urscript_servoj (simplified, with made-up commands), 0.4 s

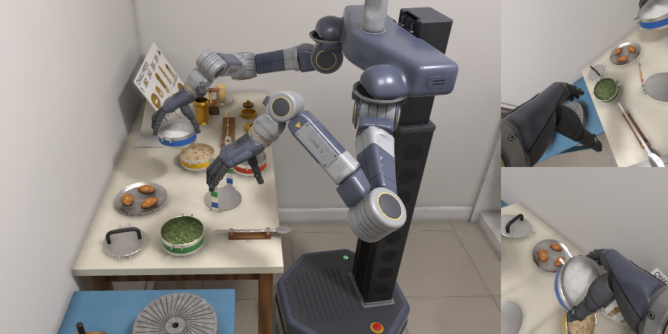R joints 22 77 -68 87 41 -92 59, 585 -80 200, 1 0 -100, 100 -10 1, 96, tips 15 -16 121, 22 113 120, 4 113 123, -12 111 120, -28 104 102. L joints 68 74 -60 120 66 -94 34, 441 260 236, 0 0 -100, -100 9 0, 96, tips 15 12 123, 21 -106 124, 4 -106 125, -13 -107 122, -28 -104 102. Torso joints 549. Base. Camera 531 1156 883, -12 -82 -56, -99 14 -1
right: servoj([0.3858, 1.3485, -1.1874, 1.5238, 0.7242, -1.6121, 1.0233])
right: rq_move(0)
right: set_thumb([0.015, -0.016, 0.121])
right: set_index([0.022, 0.113, 0.120])
right: set_middle([0.004, 0.113, 0.123])
right: set_ring([-0.012, 0.111, 0.120])
right: set_little([-0.028, 0.104, 0.102])
left: servoj([1.1866, 1.2979, -1.0470, 2.0894, 1.1527, -1.6394, 0.6015])
left: rq_move(0)
left: set_thumb([0.015, 0.012, 0.123])
left: set_index([0.021, -0.106, 0.124])
left: set_middle([0.004, -0.106, 0.125])
left: set_ring([-0.013, -0.107, 0.122])
left: set_little([-0.028, -0.104, 0.102])
set_torso([0.549])
set_base([0.000, 0.000, 0.0000])

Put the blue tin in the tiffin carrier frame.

right: servoj([0.3743, 1.3561, -1.1832, 1.5246, 0.7273, -1.6316, 1.0333])
right: set_thumb([0.011, 0.019, 0.124])
right: set_index([0.019, 0.083, 0.126])
right: set_middle([0.005, 0.092, 0.125])
right: set_ring([-0.011, 0.099, 0.123])
left: servoj([1.1875, 1.2973, -1.0466, 2.0903, 1.1528, -1.6393, 0.6014])
